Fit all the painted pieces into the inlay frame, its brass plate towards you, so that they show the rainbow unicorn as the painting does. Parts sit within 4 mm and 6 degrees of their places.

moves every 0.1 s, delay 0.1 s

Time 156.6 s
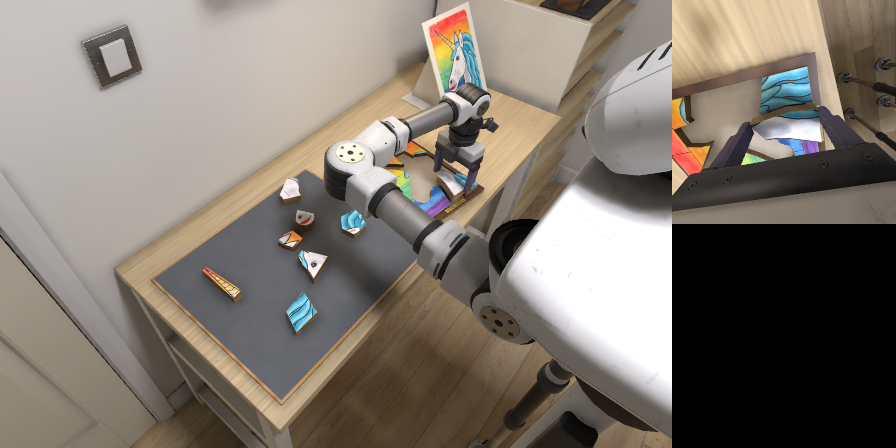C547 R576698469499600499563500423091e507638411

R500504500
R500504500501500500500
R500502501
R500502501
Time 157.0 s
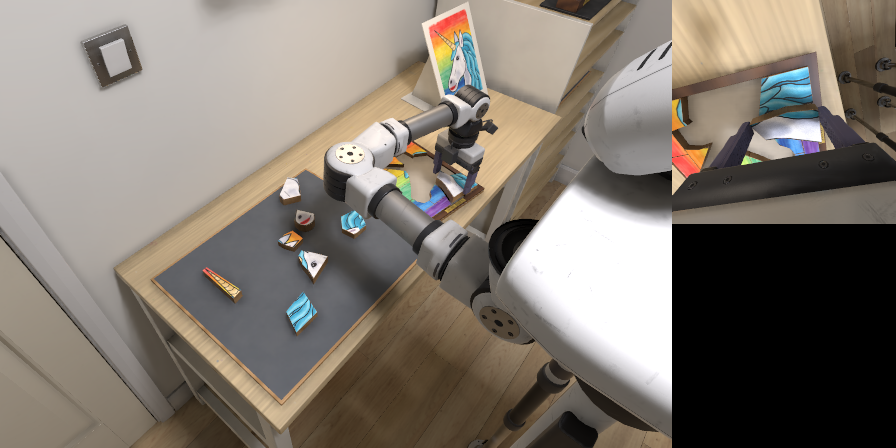C547 R576699469499600500563500423091e507638411

R500503500
R500504500
R499503501500500501500
R499504501
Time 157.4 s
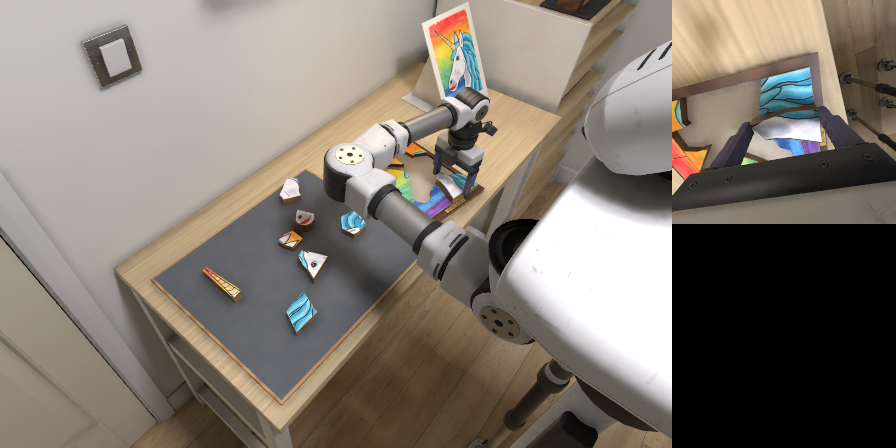C547 R576700470499600500563501423091e506639411

R499504501
R500504500
R501503499499500500500
R501503499
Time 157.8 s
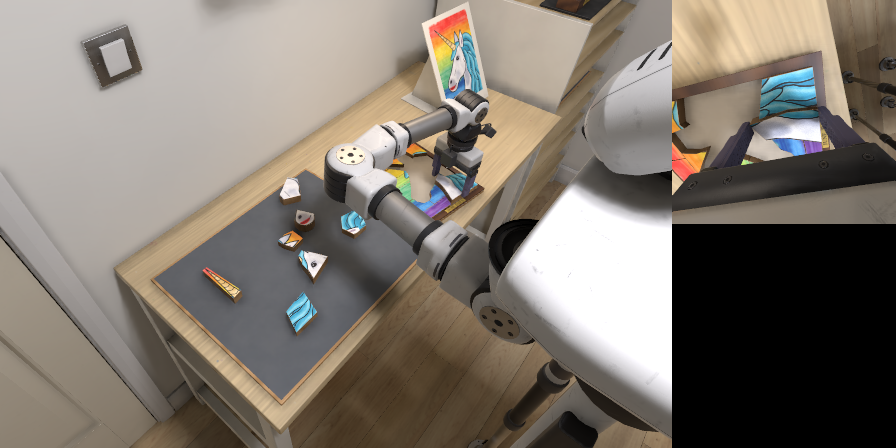C547 R576702470498600500563501423091e507639411

R500503500
hold
hold
hold
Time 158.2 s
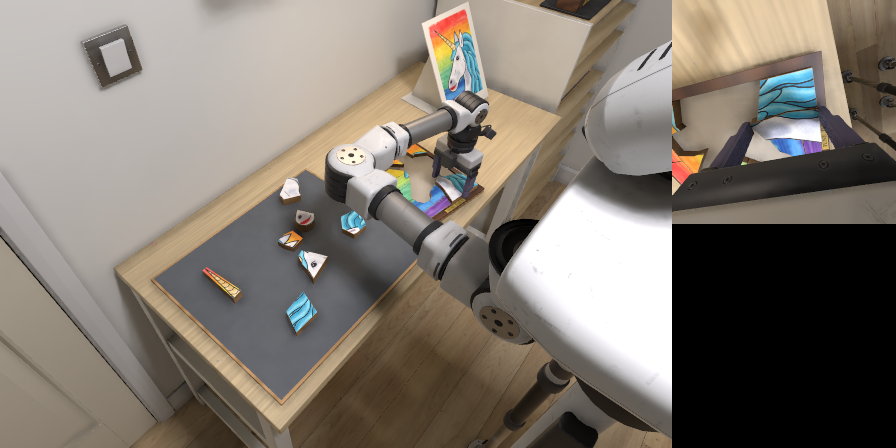C547 R576703470498600500563501423091e507640411

hold
hold
R500501500500500500514
R500501500500500500504
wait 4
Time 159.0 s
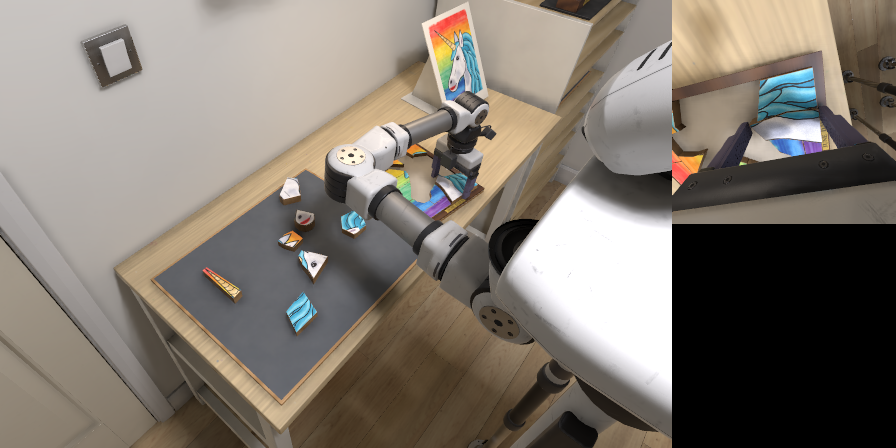C547 R576703470498600500563501423095e507640411

R500499500
R500498500
R500494500e500500500
R500488500e500499500
R498484498e497495497
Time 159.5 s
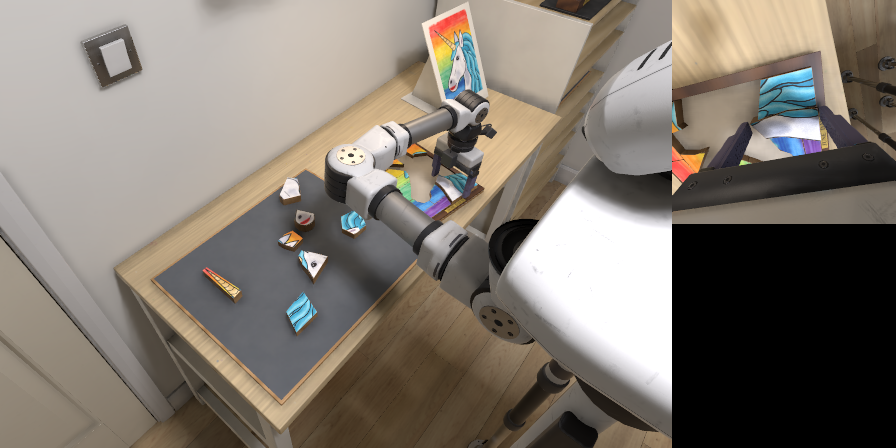C547 R576702470498600500563501423095e507640411

R496483496
R491485491500499500469
R485490485500498500500
R477495477500498500500
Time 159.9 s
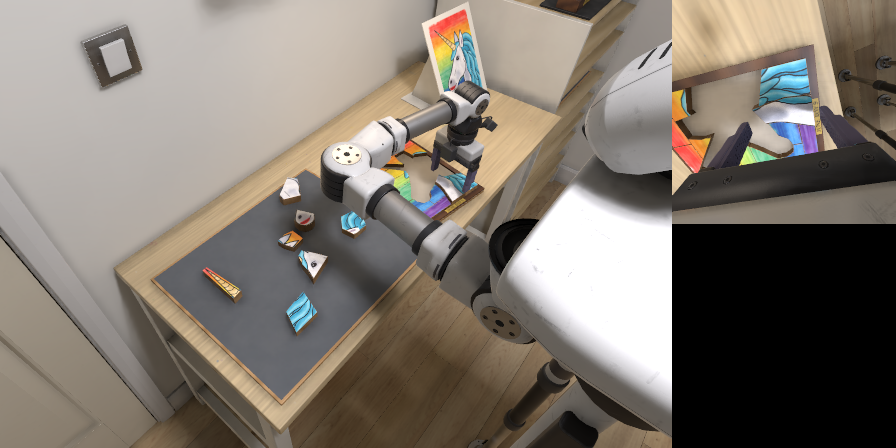C547 R574695467498600500564501423095e505637409

R470498469500497500500
R463499462499496500500
R457500456499496500500
R453500452499496500500
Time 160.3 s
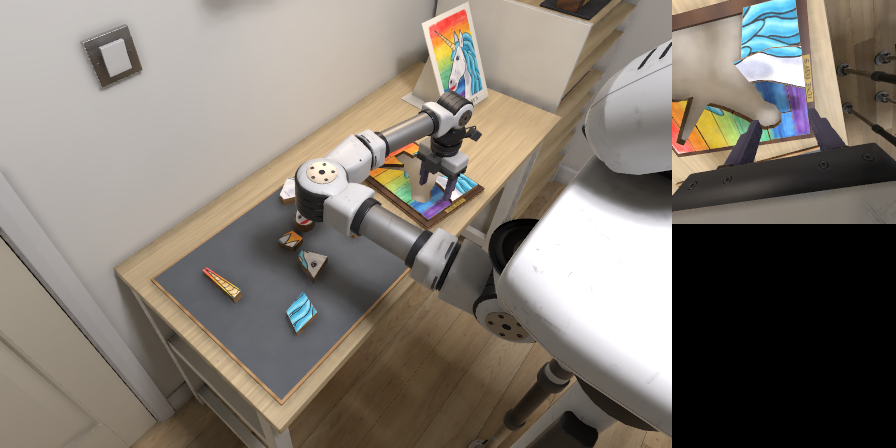C547 R561694454498600500568501426064e494636396

R451500450500496500500
R451500450500495500500e474504428
R451500450499495500500
R451501450499495500500
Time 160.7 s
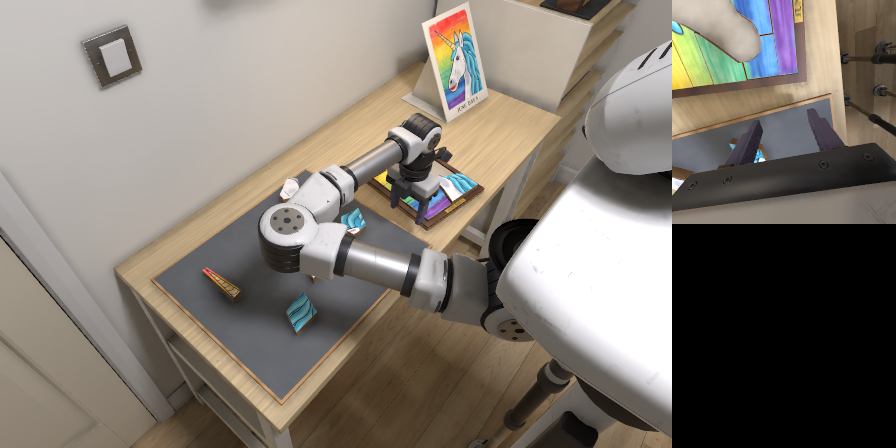C547 R541694434499600500572501431064e482636369

R450500450499496500500
R450500450499496500500
R450500450499495500500
R451501450500495500500e516507424
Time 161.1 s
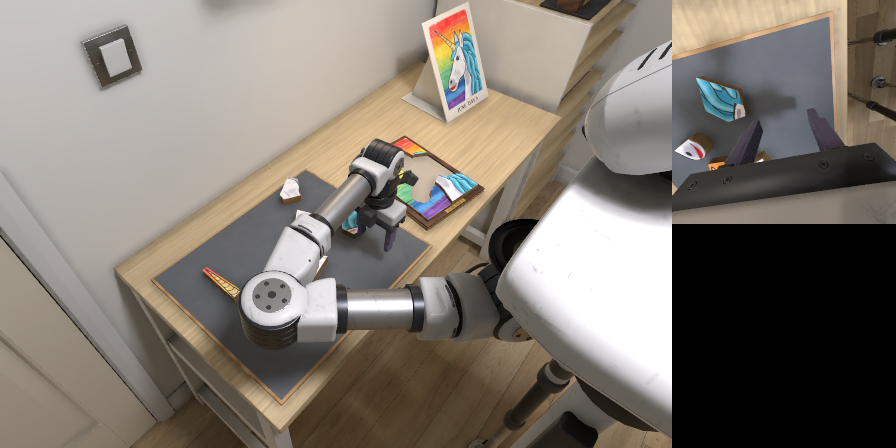C547 R520694414499600499576500435064e479638337

R451500450500495500500e522506427
R452501451499496500500e525506435
R454503454499496501500
R460505459499496501500
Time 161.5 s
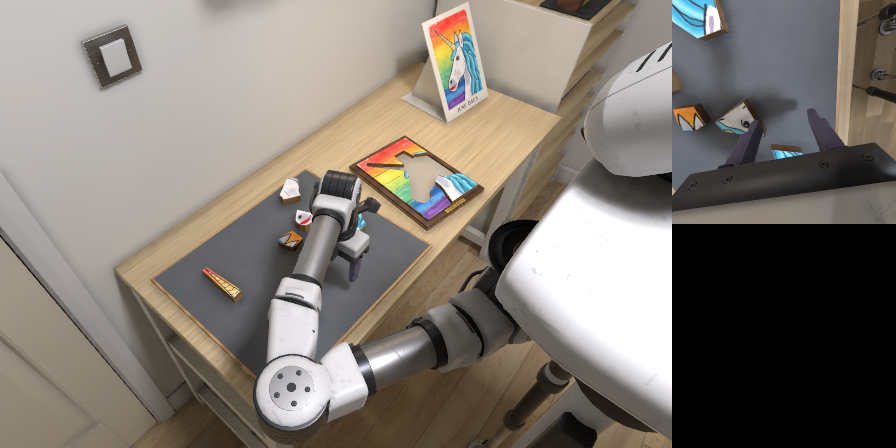C547 R501695393500600499580499440064e487640306

R466507465499497500500
R474506474500498500500
R481506482500498500500
R488505489
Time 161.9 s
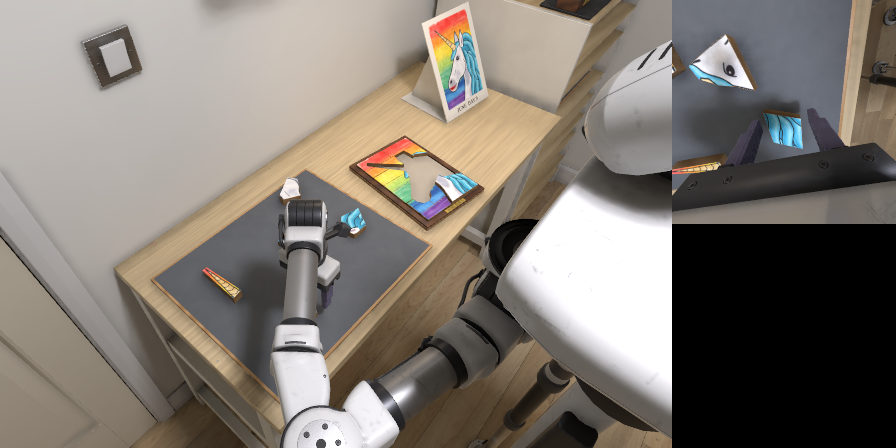C547 R488697380500600499582499443064e496642291

R494503494
R498501498
hold
R500500500
hold
